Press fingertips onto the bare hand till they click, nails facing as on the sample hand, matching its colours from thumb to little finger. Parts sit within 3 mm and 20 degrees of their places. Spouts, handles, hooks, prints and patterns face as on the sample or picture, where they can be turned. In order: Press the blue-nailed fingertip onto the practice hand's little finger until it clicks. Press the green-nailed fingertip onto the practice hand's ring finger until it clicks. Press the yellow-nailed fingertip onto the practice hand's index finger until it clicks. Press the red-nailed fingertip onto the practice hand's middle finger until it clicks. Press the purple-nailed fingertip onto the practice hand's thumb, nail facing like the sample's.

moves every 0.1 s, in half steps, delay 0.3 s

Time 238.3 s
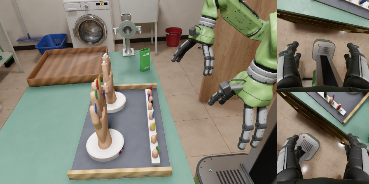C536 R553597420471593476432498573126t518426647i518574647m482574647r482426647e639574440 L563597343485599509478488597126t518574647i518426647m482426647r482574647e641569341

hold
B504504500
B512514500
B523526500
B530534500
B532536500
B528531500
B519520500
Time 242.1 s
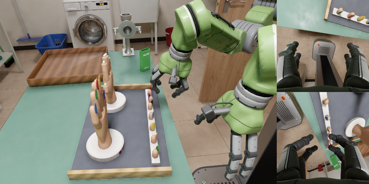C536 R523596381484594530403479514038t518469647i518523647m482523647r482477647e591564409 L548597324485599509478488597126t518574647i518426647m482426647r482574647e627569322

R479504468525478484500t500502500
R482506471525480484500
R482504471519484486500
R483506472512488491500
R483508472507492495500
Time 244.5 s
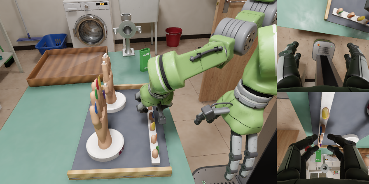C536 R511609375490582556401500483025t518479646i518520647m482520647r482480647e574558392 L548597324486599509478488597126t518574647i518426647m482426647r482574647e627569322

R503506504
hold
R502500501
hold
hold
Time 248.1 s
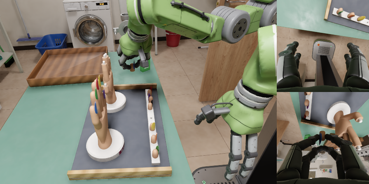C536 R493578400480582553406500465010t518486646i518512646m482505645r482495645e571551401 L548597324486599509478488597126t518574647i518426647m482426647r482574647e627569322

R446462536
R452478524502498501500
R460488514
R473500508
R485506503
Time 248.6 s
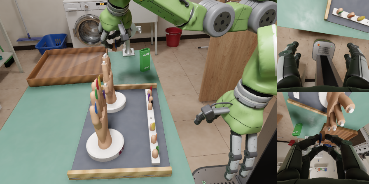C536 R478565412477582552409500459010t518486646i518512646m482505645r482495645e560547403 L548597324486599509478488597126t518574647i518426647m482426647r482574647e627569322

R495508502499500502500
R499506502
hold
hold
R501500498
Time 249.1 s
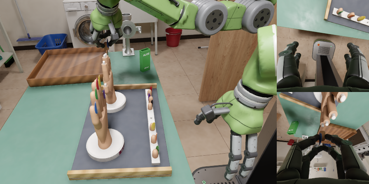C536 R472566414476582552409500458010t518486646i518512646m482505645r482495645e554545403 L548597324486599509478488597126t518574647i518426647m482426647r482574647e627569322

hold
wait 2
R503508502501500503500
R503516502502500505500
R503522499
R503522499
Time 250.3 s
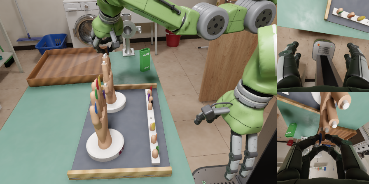C536 R472571414474581553409498458010t518486646i518512646m482505645r482495645e556549403 L548597324486599509478488597126t518574647i518426647m482426647r482574647e627569322

R503516504
R501522503
R500528504
R499530506
R498532508
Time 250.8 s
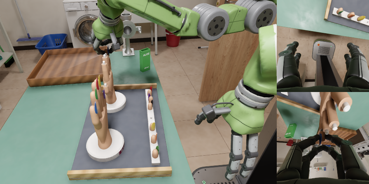C536 R472572414474581553409498458010t518486646i518512646m482505645r482495645e556550403 L549597324485599509478488597126t518574647i518426647m482426647r482574647e627568322

R498532508
hold
hold
hold
hold
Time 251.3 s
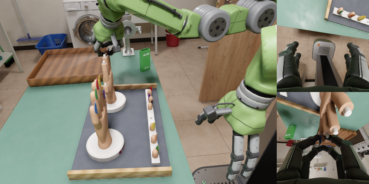C536 R472574413473581552409497458010t518486646i518511645m482505645r482495645e556551404 L549597323485598509478488597126t518574647i518426647m482426647r482574647e627569322

R498526508
R498526508
R498516508
R501508507t500512494i500474484
R502508505i500476485
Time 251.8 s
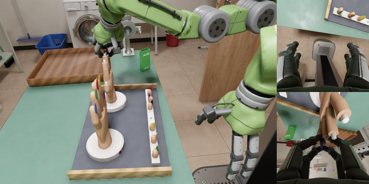C536 R472576413474581552409498458001t519491644i518508644m482505645r482495645e556551404 L549597324485599509478488597126t518574647i518426647m482426647r482574647e627569322

hold
Rt500490505i500504505m500499502r500501502
Ri500504505
Ri500514504m500509501r500491501
R502506505t500487503i500523504m500514499r500487499
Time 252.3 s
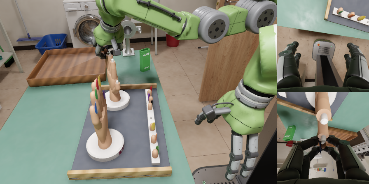C536 R472577414474581552409498458000t518495642i518502642m482505645r482495645e557552404 L549597324485599509478488597126t518574647i518426647m482426647r482574647e627569322

R504504505t500489501i500527504r500487499
R503500502t500493500
R504494500t500500499i500504500
Ri500496499
Rt500502500
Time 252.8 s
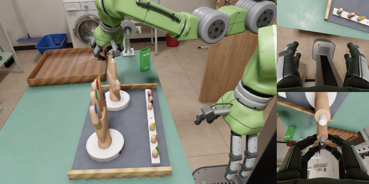C536 R471578414475581553409498458023t519479647i518519647m482516646r482484646e557552404 L548597324486599509478488597126t518574647i518426647m482426647r482574647e627569322

R503498499i500496500
hold
R502494501499500502500
R503488504498500503500
R504482505496500507500
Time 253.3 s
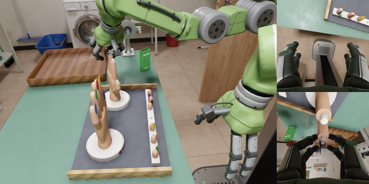C536 R472577414474581553409498458026t519479646i518521646m482520646r482480647e557552404 L548597324486599509478488597126t518574647i518426647m482426647r482574647e627568322

R505478507497500510500
R504478509496500511500
R503480511497500510500
R502484513496500507500
R501488510497500505500
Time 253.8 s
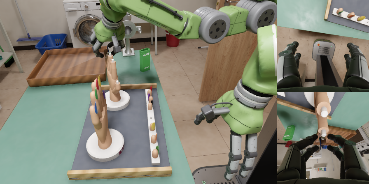C536 R472574414471581551409493458025t519479647i518520647m482520646r482480647e558552405 L548597324486599509478488597126t518574647i518426647m482426647r482574647e627568322

R502494505
hold
hold
hold
hold
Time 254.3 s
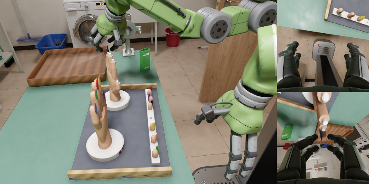C536 R472571417466580549410487459025t519479647i518520647m482520646r482480647e560553406 L548597324486599509478488597126t518574647i518426647m482426647r482574647e627569322

Rt500505500i500495500m500495500r500505500
R503500499
Rt500505500i500495500r500505500
Rt500505500i500494500m500495500r500505500
Rt500505500i500499500m500495500r500505500
Rt500505500m500495500r500505500
Rt500500499m500495500r500505500
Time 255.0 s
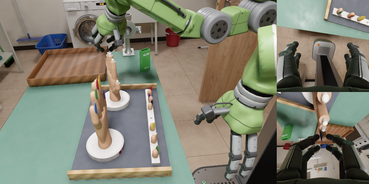C536 R472571416466580549410487459016t519485647i518516647m482516646r482484647e560553406 L548597324486599509478488597126t518574647i518426647m482426647r482574647e627569322

Rt500499499m500495500r500505500
Rm500495500r500505500
Rm500495500r500505500
Rt500505499i500491497m500494497r500506497
Rt500511496i500483493m500486492r500514492
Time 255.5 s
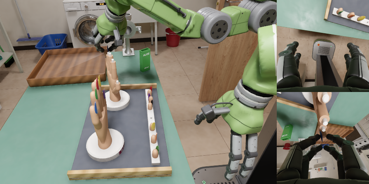C536 R472571416466580549410487459015t519486646i518517647m482509647r482491647e560553406 L548597324486599509478488597126t518574647i518426647m482426647r482574647e627569322

Rt500511495i500482492m500485491r500515491
Rt500512495i500482492m500485492r500515492
R502500501r500515492
R503502502t500512495i500481492m500484492r500516492
R503504502
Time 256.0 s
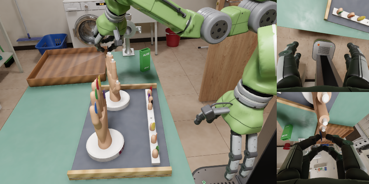C536 R472571416466580549410487459010t519488646i518514646m482505645r482495645e560553406 L548597324486599509478488597126t518574647i518426647m482426647r482574647e627569322

R501508503t500514494i500478490m500482490r500519490
R501514503t500516493i500475489m500478488r500522488
R501518503t500518491i500472486m500475485r500525485
R501518503t500520490i500469484m500473483r500527483
Rt500522488i500466481m500470480r500530480
Ri500465481r500531480
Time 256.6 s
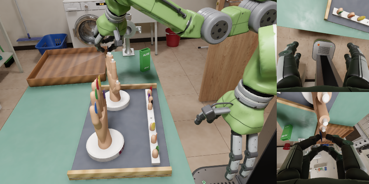C536 R472571417465580549410486459010t518489646i518514646m482505645r482495645e560554406 L549597324485599509478488597126t518574647i518426647m482426647r482574647e627569322

hold
hold
R502522505
R502528505
R500530504
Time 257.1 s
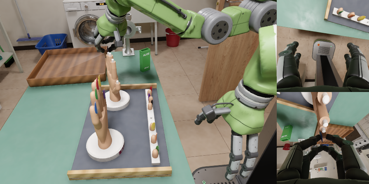C536 R472572416465580549410486459009t518490645i518514646m482505645r482495645e560554406 L549597324485599509478488597126t518574647i518426647m482426647r482574647e627569322

R500532504502500497500
hold
hold
R499534506
hold
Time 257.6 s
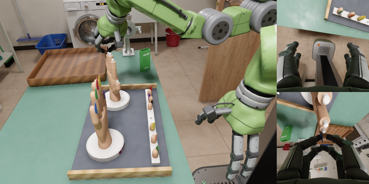C536 R472572417465580548410485459009t517490645i518515646m482505645r482495645e561554407 L549597324485599509478488597126t518574647i518426647m482426647r482574647e627569322

R500536504
hold
hold
R499536506
R497538505
hold
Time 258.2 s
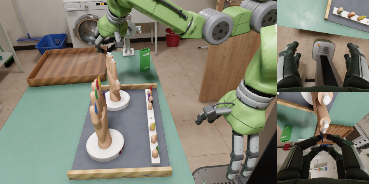C536 R472572417464580548410485459009t517491644i518515646m482505645r482495645e561554407 L549597324485599509478488597126t518574647i518426647m482426647r482574647e627569322

R500538504
hold
R497538505
hold
R498538503
hold
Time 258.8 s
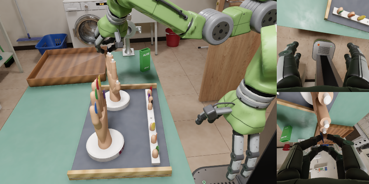C536 R472573417464580548410484459009t517491644i518516646m482505645r482495645e561555407 L549597324485599509478488597126t518574647i518426647m482426647r482574647e627569322

R498540503
hold
R500542504
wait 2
R498540503
hold
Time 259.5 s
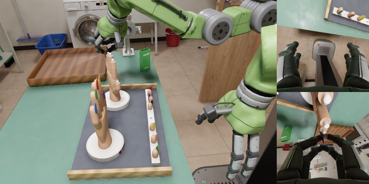C536 R472573417464580548410484459009t517491644i518516646m482505645r482495645e561555407 L549597324485598509478488597126t518574647i518426647m482426647r482574647e627569322

hold
R498522499t501514493i500470486m500476486r500524486
R497512496t500505498i500489497m500491496r500509496
R496506495t500499500i500500501m500501500r500499500
R497502496t500499500i500501500m500501500r500499500
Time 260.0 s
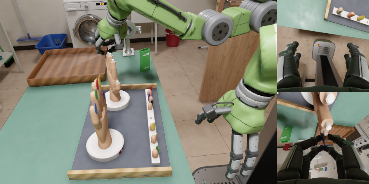C536 R472574418465580549410485459009t517492643i518517647m482505645r482495645e561555407 L549597324485599509478488597126t518574647i518426647m482426647r482574647e627569322

R497500496t500499500i500502500m500501500r500499500
R499496497t500500499i500503499m500502499r500498499
Rt501496500i500506500m500507500r500493500
Rt501492501i500504500m500511501r500488501
R500498500499492497500t502490502i500501500m500511501r500489501
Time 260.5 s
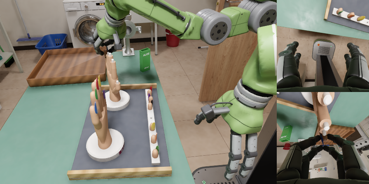C536 R471574417466580549410487459014t516488644i518518647m482507646r482493646e560554407 L548597324486599509478488597126t518574647i518426647m482426647r482574647e627569322

R500496500498482495500
R500492500499472490500t501499501r500496500
R499490502498466487500
R497488501499464486500t500503500
R498486499498462487500m500501500
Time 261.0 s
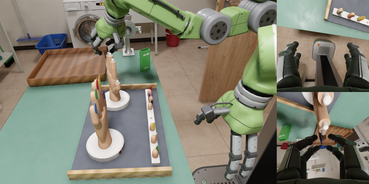C536 R471574416465581547412489453028t518477646i518522647m482519646r482481646e560554407 L548597324486599509478488597126t518574647i518426647m482426647r482574647e627568322

R497484498496462486500
R497486498497462485500
R497486498499462486500
R499490497498462487500
R499492497496462486500
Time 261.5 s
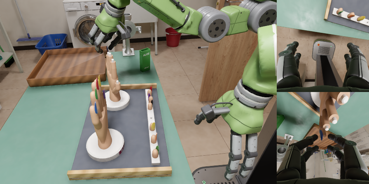C536 R470571416462586533431497427026t518480646i518521647m482520646r482480646e560553410 L548597324486599509478488597126t518574647i518426647m482426647r482574647e627568322

R499494497497462485500
R498496499499462486500e493472512 Le498502499
R498500499498464487500
R499500497496464486500
R499502497497462485500
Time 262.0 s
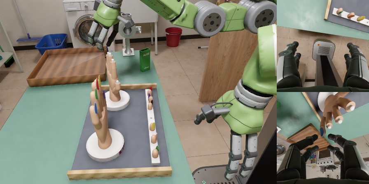C536 R469568415465592519460503408025t518480646i518521647m482521646r482479646e557549413 L548597324486599509478488597126t518574647i518426647m482426647r482574647e627568322

R497500496496462486500
R499500497498462487500
R500500496498462487500
R500500496499464486500
R502500497498466487500
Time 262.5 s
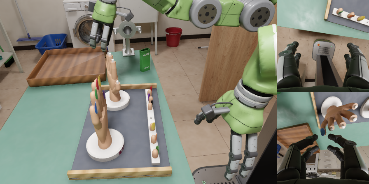C536 R468569414472596506494504400025t518480646i518521647m482521646r482479646e554543416 L548597324485599509478488597126t518574647i518426647m482426647r482574647e627569322

R502500497497470489500
R502500497499476490500
R501498498499482493500
R503498499499490497500
hold
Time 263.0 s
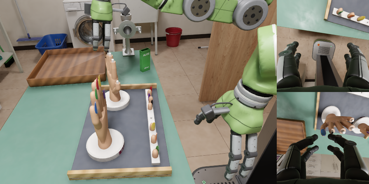C536 R468569412483599497525501403025t518480646i518521647m482521646r482479646e549538417 L548597324486599509478488597126t518574647i518426647m482426647r482574647e627569322

hold
R503498499
hold
hold
hold
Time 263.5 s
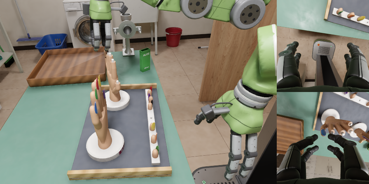C536 R468569412487599495534500406025t518480646i518521647m482521646r482479646e547536418 L548597324486599509478488597126t518574647i518426647m482426647r482574647e627569322

R501500498
hold
R503498499
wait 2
R495500497500496500500t500504500i500494499m500496500r500505500
R489502496500494500500
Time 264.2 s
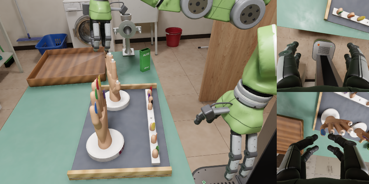C536 R468569412487599495533500406025t518480646i518521647m482521646r482479646e547537418 L548597324486599509478488597126t518574647i518426647m482426647r482574647e627569322

R489506496t500504500i500495500m500496500
R490512497t500502499i500496499m500496499r500504499
R496512500t500507498i500490497m500490497r500510497
R502506501t500501500i500498500m500499500r500502500
R506502506t500503499i500495498m500495498r500505498
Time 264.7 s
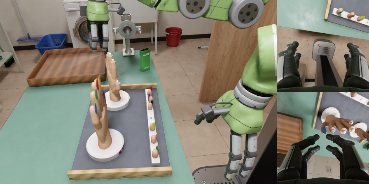C536 R465571411487599495536500407016t518484646i518516646m482517646r482484646e546536417 L548597324486599509478488597126t518574647i518426647m482426647r482574647e627569322

R506500506t500497502i500505502m500504502r500495502
R506500506
R504500505i500506502
Rt500499500i500504501
R504498500
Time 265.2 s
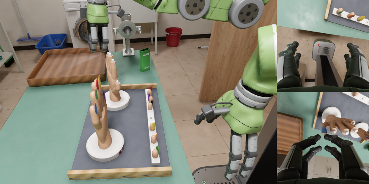C536 R465572412487599495536500407010t518486646i518512645m482513645r482488645e545537418 L548597324486599509478488597126t518574647i518426647m482426647r482574647e627569322

R508498498
R514498496i500499500
R515498497
R514500499
R510500499
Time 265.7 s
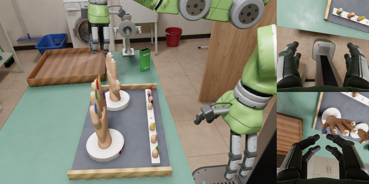C536 R466572412487599495536500407016t518485646i518517647m482515647r482485647e546538418 L548597324486599509478488597126t518574647i518426647m482426647r482574647e627569322

R507500499
hold
hold
hold
Ri500502501
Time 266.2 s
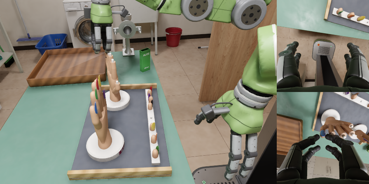C536 R468572412487599495536500407013t518485646i518514646m482515647r482485647e548539418 L548597324486599509478488597126t518574647i518426647m482426647r482574647e627569322

hold
Rt500503500m500497500r500504500
R503502499t500505500i500501500m500495500r500505500
R504502500500502500500m500495500r500505500
Rt500505500m500495500r500506500
Rt501500500m500495500r500505500
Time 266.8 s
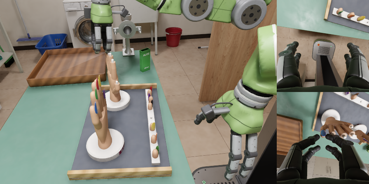C536 R468572412487599495536500407014t518485646i518515647m482515647r482485647e548538418 L548597324486599509478488597126t518574647i518426647m482426647r482574647e627569322

Rt500499500m500495500r500506500
Rt500501499i500499500m500499499r500502499
Rt500512495i500486494m500487493r500514492
Rt500520490i500473487m500475484r500526484
Rt500524487i500466481m500468479r500532479
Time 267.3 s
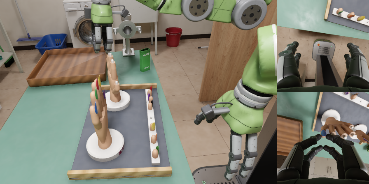C536 R469572412487599495535500406011t519489647i518516646m482508647r482493647e548539418 L548597324486599509478488597126t518574647i518426647m482426647r482574647e627569322

hold
Rr500530480
hold
hold
R502504501496500500500
R503508504493500501500
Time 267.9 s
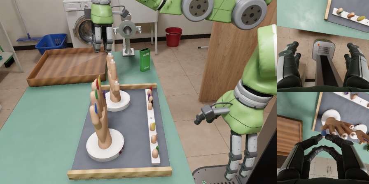C536 R469572412487599495535500406005t518493645i518513645m482506645r482496645e548539418 L548597324486599509478488597126t518574647i518426647m482426647r482574647e627569322

R503514504493500501500
R503520504493500501500
R502526501
R502530501
hold
hold
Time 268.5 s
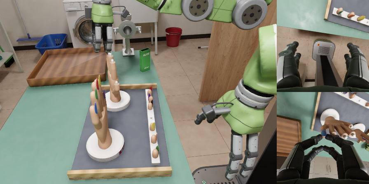C536 R469573412486599490535496406005t518493645i518514645m482506645r482496645e548539419 L549597324485599509478488597126t518574647i518426647m482426647r482574647e627569322

R502532501
R503538499
R503540499
R503542499
R503544499
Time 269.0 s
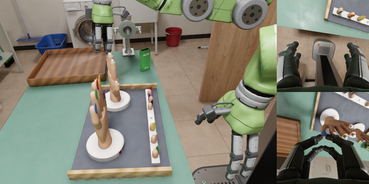C536 R468573412486599490535495406005t518493645i518514645m482506645r482496645e548539419 L549597324485599509478488597126t518574647i518426647m482426647r482574647e627569322

hold
R503544499
hold
hold
R503548499498500499500
R503548499497498498500
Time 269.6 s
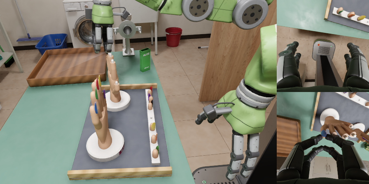C536 R468574412486599490535495406005t518493645i518514645m482506645r482496645e548540420 L549597324485599509478488597126t518574647i518426647m482426647r482574647e627569322

R503548499
R503550499499500497500
hold
R503550499
hold
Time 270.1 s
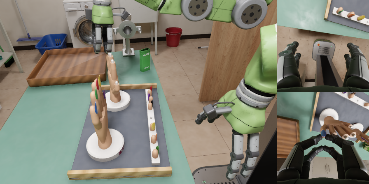C536 R468574412487598487536492407005t518492645i518513645m482506645r482496645e548539420 L549597324485599509478488597126t518574647i518426647m482426647r482574647e627569322

hold
R504528497504500500500t500512494i500483493m500483491r500516491
R505506496508500502500t500501500i500499500m500499500r500501500
R503488495t500499500i500501500m500501500r500499500
R505474496t500499500i500502500m500501500r500499500
R505468496t500499499i500502499m500501499r500499499
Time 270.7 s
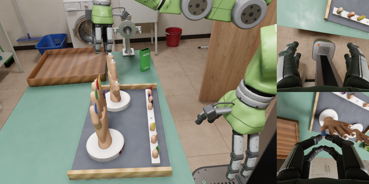C536 R469574412489599487535492407005t518492645i518513645m482506645r482496645e547539420 L549597324485599509478488597126t518574647i518426647m482426647r482574647e627569322

R508472498t500495500i500506501m500506500r500494500
R505472498t500491501i500510502m500511501r500487501
R503468499t500491501i500508502m500511501
R505454491i500504501r500491501
R513446477501500498500i500500501
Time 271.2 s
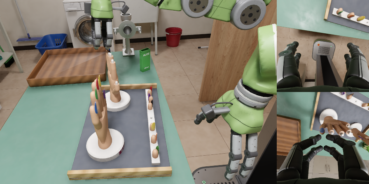C536 R469569411487599489536495407013t518488645i518517645m482510645r482491645e549536419 L549597324485599509478488597126t518574647i518426647m482426647r482574647e627569322

R530460450i500497500
R546490425503498499500m500501500r500499500
R555518414503496499500t501499500i500498500
R552532415504496497500
R548544417
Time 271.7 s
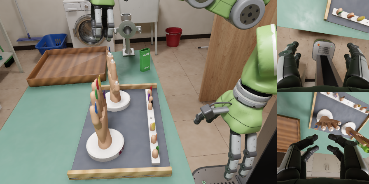C536 R473559404488599490536495407025t518480646i518522647m482520646r482480647e550528417 L548597324486599509478488597126t518574647i518426647m482426647r482574647e627569322

R548550419502498497500
R547552421
R547550421501496498500e527538472
R548552422501496498500e526536473
R547554421502496497500e525532472
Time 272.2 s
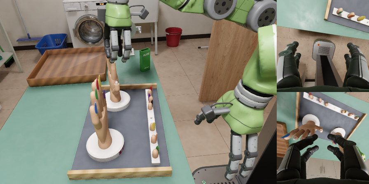C536 R486569382489599493538497407025t519479646i518520647m482520646r482480647e560535408 L548597324486599509478488597126t518574647i518426647m482426647r482574647e627569322

R546554422
R544556421503498499500
R541554422503498499500
R541556422501496498500
R539558421501498498500
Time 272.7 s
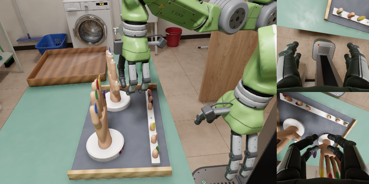C536 R498583362491599494540499408025t519479646i518520647m482520646r482480647e567544401 L548597324486599509478488597126t518574647i518426647m482426647r482574647e627569322

R537558422501498498500
R527552430
R518546443
R506538460
R498528474
